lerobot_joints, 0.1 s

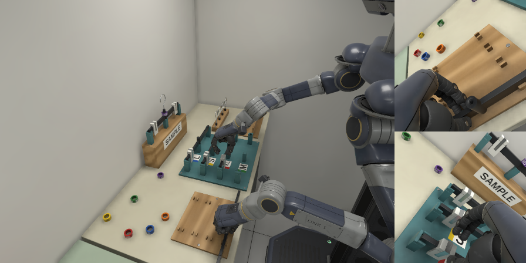R joints 2 63 -74 87 25 -93 73, 505 66 118, 0 0 -100, 100 0 0, 30, tips 14 24 124, 24 69 125, 7 69 125, -10 40 61, -22 40 55. L joints 107 46 -102 111 41 -59 8, 408 353 28, 1 -1 -100, -100 -1 -1, 6, tips 15 -35 125, 24 -57 126, 6 -56 126, -10 -40 66, -21 -39 60. Torso joints 591. Base. Camera 309 826 698, 32 -79 -52, -93 -36 -3
{"right_j1.pos": 1.7, "right_j2.pos": 62.8, "right_j3.pos": -73.6, "right_j4.pos": 86.7, "right_j5.pos": 24.9, "right_j6.pos": -93.2, "right_j7.pos": 72.6, "right_grip.pos": 31, "right_thumb_x.pos": 14.4, "right_thumb_y.pos": 24.2, "right_thumb_z.pos": 124.4, "right_index_x.pos": 24.3, "right_index_y.pos": 68.8, "right_index_z.pos": 125.4, "right_middle_x.pos": 6.5, "right_middle_y.pos": 69.0, "right_middle_z.pos": 125.3, "right_ring_x.pos": -10.3, "right_ring_y.pos": 40.4, "right_ring_z.pos": 61.0, "right_little_x.pos": -21.6, "right_little_y.pos": 39.9, "right_little_z.pos": 54.7, "left_j1.pos": 106.8, "left_j2.pos": 46.2, "left_j3.pos": -101.6, "left_j4.pos": 111.2, "left_j5.pos": 41.0, "left_j6.pos": -59.4, "left_j7.pos": 7.8, "left_grip.pos": 7, "left_thumb_x.pos": 15.0, "left_thumb_y.pos": -35.1, "left_thumb_z.pos": 125.0, "left_index_x.pos": 24.2, "left_index_y.pos": -56.5, "left_index_z.pos": 125.8, "left_middle_x.pos": 6.2, "left_middle_y.pos": -56.3, "left_middle_z.pos": 126.0, "left_ring_x.pos": -9.9, "left_ring_y.pos": -40.4, "left_ring_z.pos": 66.0, "left_little_x.pos": -21.0, "left_little_y.pos": -38.7, "left_little_z.pos": 59.8, "t1.pos": 590.7, "forward.pos": 0.0, "left.pos": 0.0, "turn_left.pos": 0.0}

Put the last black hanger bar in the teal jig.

{"right_j1.pos": 6.9, "right_j2.pos": 62.4, "right_j3.pos": -73.8, "right_j4.pos": 91.9, "right_j5.pos": 25.8, "right_j6.pos": -94.5, "right_j7.pos": 70.4, "right_grip.pos": 31, "right_thumb_x.pos": 14.5, "right_thumb_y.pos": 24.5, "right_thumb_z.pos": 124.4, "right_index_x.pos": 24.5, "right_index_y.pos": 69.2, "right_index_z.pos": 125.4, "right_middle_x.pos": 6.5, "right_middle_y.pos": 69.4, "right_middle_z.pos": 125.3, "right_ring_x.pos": -10.3, "right_ring_y.pos": 40.4, "right_ring_z.pos": 63.0, "right_little_x.pos": -21.6, "right_little_y.pos": 38.9, "right_little_z.pos": 58.7, "left_j1.pos": 107.0, "left_j2.pos": 46.1, "left_j3.pos": -101.7, "left_j4.pos": 111.2, "left_j5.pos": 40.9, "left_j6.pos": -59.3, "left_j7.pos": 7.7, "left_grip.pos": 0, "left_thumb_x.pos": 16.0, "left_thumb_y.pos": -50.1, "left_thumb_z.pos": 119.0, "left_index_x.pos": 22.2, "left_index_y.pos": -46.5, "left_index_z.pos": 122.8, "left_middle_x.pos": 6.2, "left_middle_y.pos": -51.3, "left_middle_z.pos": 122.0, "left_ring_x.pos": -9.9, "left_ring_y.pos": -40.4, "left_ring_z.pos": 63.0, "left_little_x.pos": -20.0, "left_little_y.pos": -38.7, "left_little_z.pos": 56.8, "t1.pos": 590.9, "forward.pos": 0.0, "left.pos": 0.0, "turn_left.pos": 0.0}
